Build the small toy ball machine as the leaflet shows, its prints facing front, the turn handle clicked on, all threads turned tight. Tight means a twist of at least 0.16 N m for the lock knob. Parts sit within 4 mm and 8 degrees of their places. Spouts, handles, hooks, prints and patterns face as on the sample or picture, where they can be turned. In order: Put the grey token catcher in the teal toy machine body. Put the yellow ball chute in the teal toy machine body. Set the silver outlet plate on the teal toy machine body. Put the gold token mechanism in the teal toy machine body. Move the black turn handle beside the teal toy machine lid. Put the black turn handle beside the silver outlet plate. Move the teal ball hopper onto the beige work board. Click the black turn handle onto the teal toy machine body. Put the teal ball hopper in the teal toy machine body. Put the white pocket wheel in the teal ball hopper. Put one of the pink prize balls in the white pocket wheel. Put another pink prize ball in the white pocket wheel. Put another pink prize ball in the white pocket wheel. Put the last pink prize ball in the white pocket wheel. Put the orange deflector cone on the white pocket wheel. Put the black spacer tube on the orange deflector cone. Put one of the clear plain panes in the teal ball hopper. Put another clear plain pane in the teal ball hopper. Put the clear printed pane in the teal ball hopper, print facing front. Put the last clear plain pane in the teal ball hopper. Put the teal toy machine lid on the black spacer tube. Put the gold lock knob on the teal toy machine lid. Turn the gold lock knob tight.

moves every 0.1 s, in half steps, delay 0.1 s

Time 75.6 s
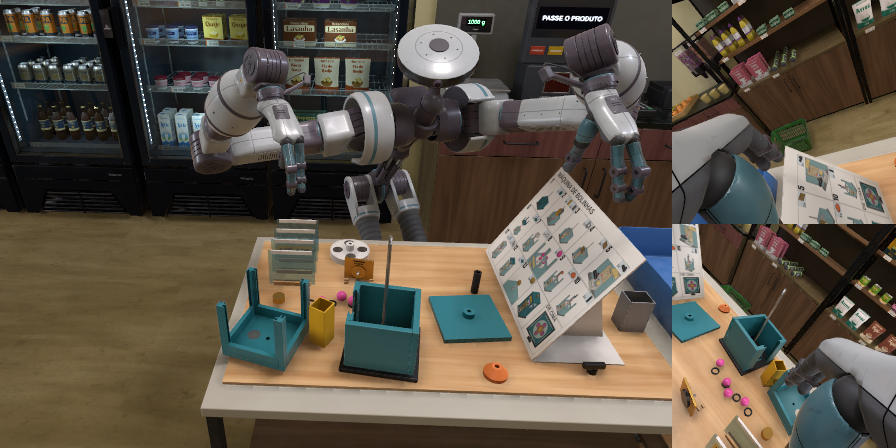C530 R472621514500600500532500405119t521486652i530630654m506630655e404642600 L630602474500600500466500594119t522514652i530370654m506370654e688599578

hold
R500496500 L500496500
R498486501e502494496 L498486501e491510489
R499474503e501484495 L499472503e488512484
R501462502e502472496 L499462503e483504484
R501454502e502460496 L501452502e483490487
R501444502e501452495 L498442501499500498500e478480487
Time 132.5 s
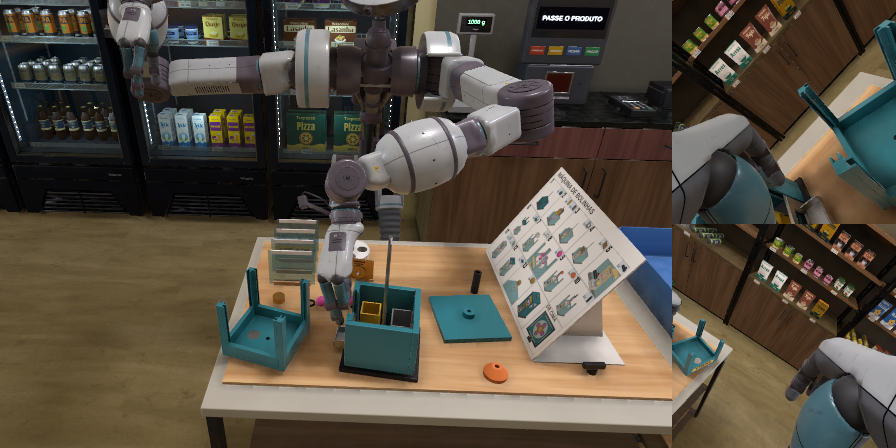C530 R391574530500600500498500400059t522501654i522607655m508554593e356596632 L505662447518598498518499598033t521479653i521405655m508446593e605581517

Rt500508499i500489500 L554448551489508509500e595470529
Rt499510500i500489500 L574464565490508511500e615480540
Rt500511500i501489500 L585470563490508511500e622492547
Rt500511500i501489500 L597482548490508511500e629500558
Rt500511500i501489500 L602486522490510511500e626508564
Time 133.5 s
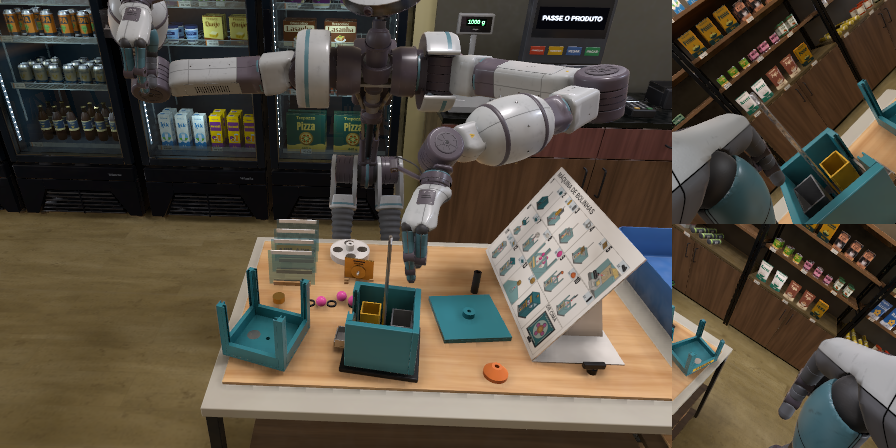C530 R391574530500600500498500400017t521529653i524580655m508554593e356596632 L544646455498597478530522593033t521479653i521405655m508446593e656578541

Rt501514496i502483495m500500496 L553534456492508510500
Rt500501500i500501500m500500501 L531540474492506507500
Rt500502500i500501500m500500501 L514534489494504506500
Rt501509498i501495498m500500499 L505522497
Rt500499501i499505501m500500501
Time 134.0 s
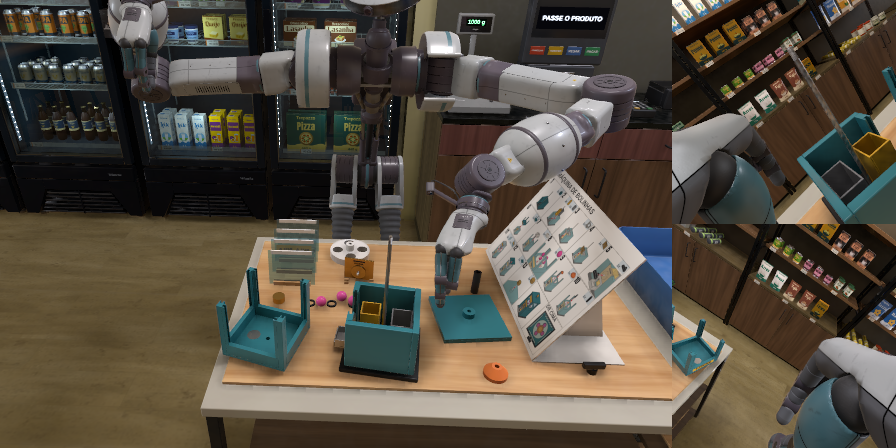C530 R391574530500600500498500400005t522539652i524574654m509554593e356596632 L556654445490595472533530589033t521479653i521405655m508446593e664586547

Rm500500501
Rt499493502
hold
hold
R500502500
R500506500500498500500
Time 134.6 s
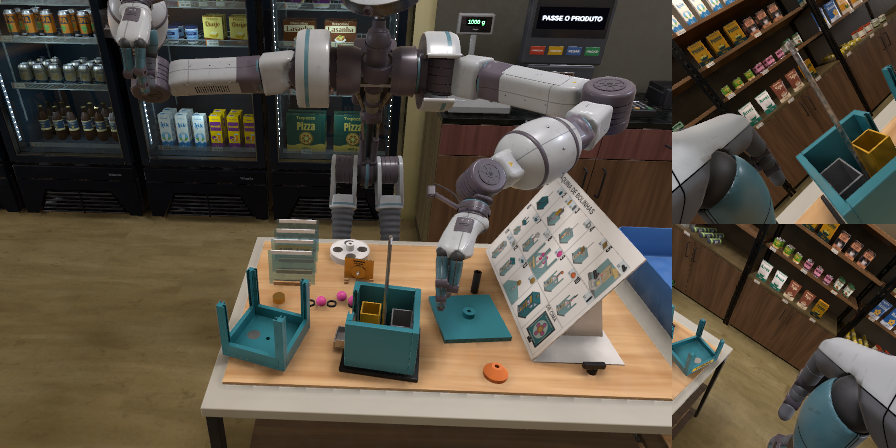C530 R391574530500600500498500400008t521538653i523579655m509554593e356596632 L556655445489595471533531589033t521479653i521405655m508446593e665587548

R501514497503494501500
R502524496504488500500e501516495
R504534495504484500500e503522493
R505542492504480500500e504532491
R508550490507474500500e504532488
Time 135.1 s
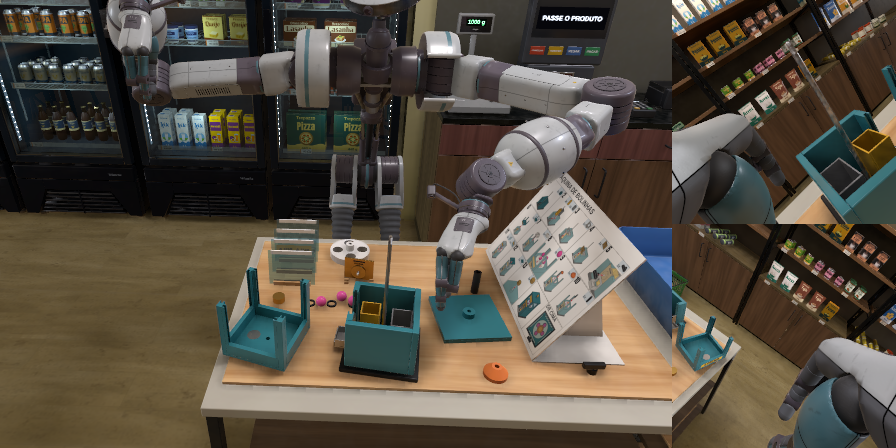C530 R392579530500600502506502400008t521538653i523579655m509554593e357599632 L556655445489595471533531589033t521479653i521405655m508446593e665587548

R513558490509468499500e505540485
R518564487507464500500e507542481
R525572483506460499500e508548479
R532576480505456497500e510552475
R540578478504450495500e513552471
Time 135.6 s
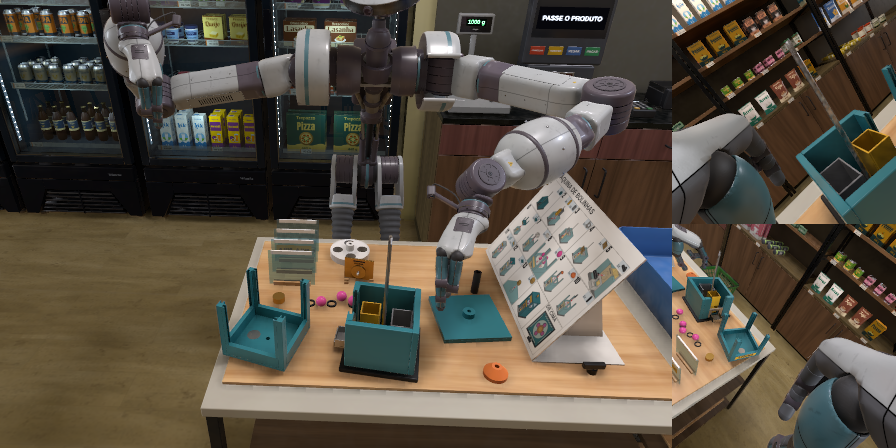C530 R395594527498600508534508406009t521538653i523579655m509554593e358609627 L556655445489595471533531589033t521479653i521405655m508446593e665587547

R548580475501446495500e518556464
R558582472499442494500e521558457
R570582469496440493500e524558450
R581578467493436492500e527554444
R591574466491434489500e531552439
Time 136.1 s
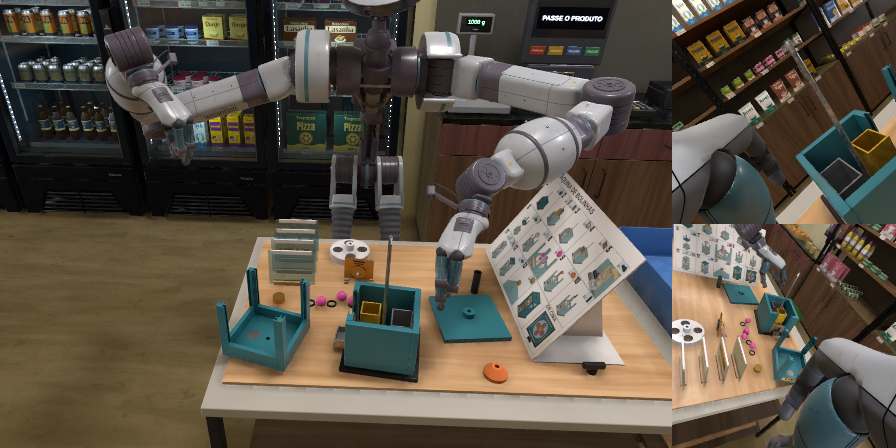C530 R409615520498600507575506434009t521538653i523579655m509554593e363623618 L556655445489595471533531589033t521479653i521405655m508446593e665587547

R601568466488432488500e535548434
R609564467486432488500e537544431
R617558469484432486500e538540428
R622552473483432484500e540534427
R624544476481434484500e541526426
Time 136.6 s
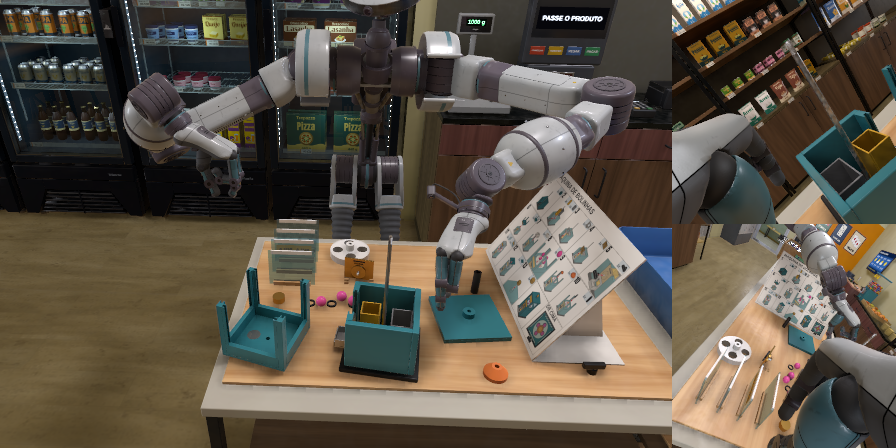C530 R436633511506600497599494489009t521538653i523579655m509554593e372635600 L556655445489595471533531589033t521479653i521405655m508446593e665587547

R626538480480436482500e542520427 L500498500
R625532487480438482500e545514428
R621526492481440481500e544508429
R617524497482444483500e543504432
R610522501482448483500e543500436
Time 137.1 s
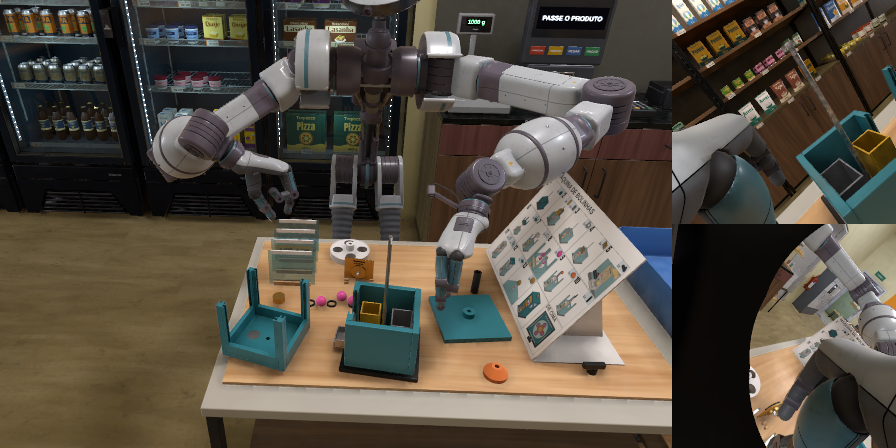C530 R469642506525596489587483547009t521538653i523579655m509554593e383640581 L556654444489595471533531589033t521479653i521405655m508446593e665587547

R604516505483452484500e541494440
R592514509486456485500e537492445
R583514510487460487500e534492451
R572508510489464486500e531490458
R563506511490470487500e528490465
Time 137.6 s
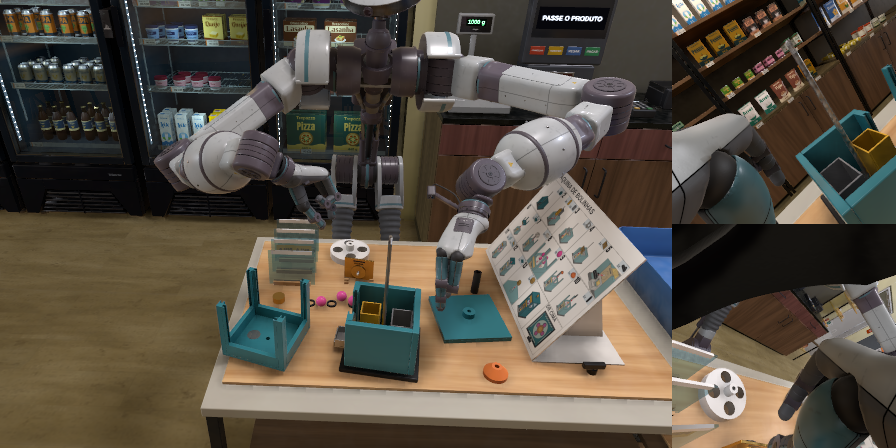C530 R498647508543590490554483582009t521538653i523579655m509554593e395638563 L556655445489595471533531589033t521479653i521405655m508446593e665587548

R551508511494476490500e522492470
R540506511494480494500e518492475
R529504508497486495500e515494482
R519502505497490495500e510496489
R508502502
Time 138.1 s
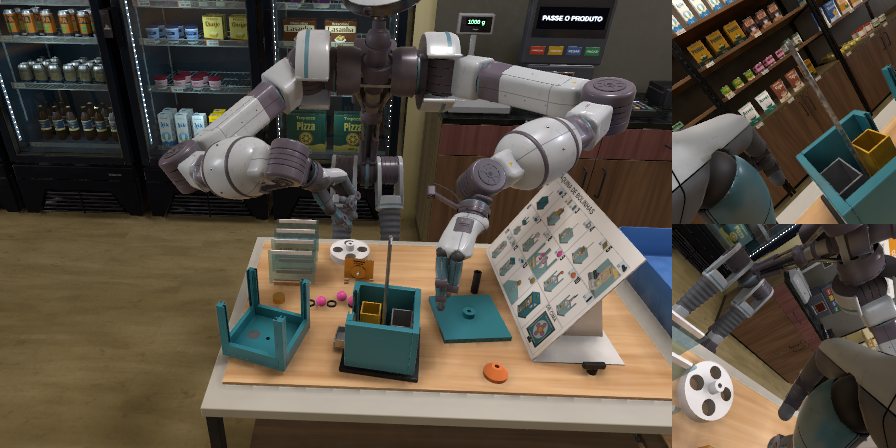C530 R509648510550586494537484591009t521538653i523579655m509554593e399636558 L556655445489595471533531589033t521479653i521405655m508446593e665587547

hold
hold
hold
hold
R500516500
